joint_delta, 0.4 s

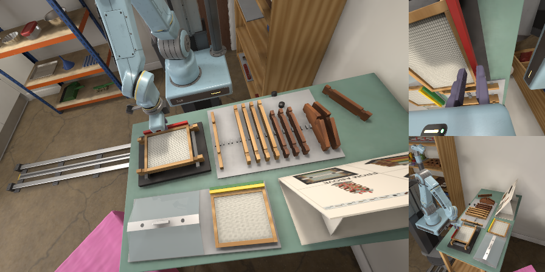R joints 17 16 6 131 -12 38 -111, 408 -70 106, 0 1 -100, -100 -4 0, 19. Torso joints 497. Base. Camera 821 139 650, -51 -11 -86, 11 98 -19

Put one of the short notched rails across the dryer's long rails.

R349499483465495543816500 B500500500
